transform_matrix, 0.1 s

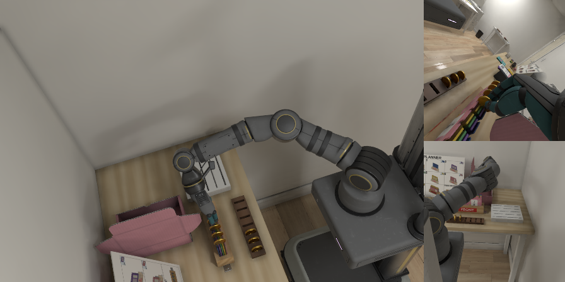R 521 -75 949, -1 12 -99, -12 99 12, 2, tips 15 33 104, 18 48 105, 6 47 105. Base. Camera 544 518 2195, -7 -57 -82, -95 29 -12
matrix: -0.993 -0.121 -0.013 0.521 -0.122 0.985 0.121 -0.075 -0.002 0.122 -0.993 0.949; gripper: 0.002; thumb: 0.015 0.033 0.104; index: 0.018 0.048 0.105; middle: 0.006 0.047 0.105
base: 0.000 0.000 0.000

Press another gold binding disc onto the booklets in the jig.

matrix: -0.992 -0.122 -0.013 0.521 -0.122 0.985 0.120 -0.075 -0.002 0.121 -0.993 0.949; gripper: 0.005; thumb: 0.014 0.031 0.104; index: 0.018 0.050 0.105; middle: 0.006 0.049 0.104
